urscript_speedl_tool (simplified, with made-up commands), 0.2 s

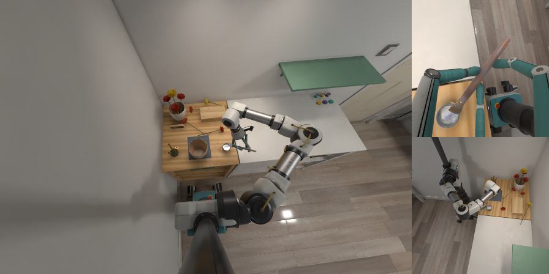R 263 865 319, 47 84 -26, -49 0 -87, 30, tips 0 -5 198, 25 15 199, -26 14 200. Base. Camera 1853, -1 91 42, 100 1 0

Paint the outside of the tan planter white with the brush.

speedl(in_tool([-0.053, 0.045, -0.029, -0.33, 0.68, 0.27]), a=5)
rq_move(215)
set_thumb([0.000, 0.000, 0.000])
set_index([0.000, 0.000, 0.000])
set_middle([0.000, 0.000, 0.000])
set_base([0.000, 0.000, 0.00])
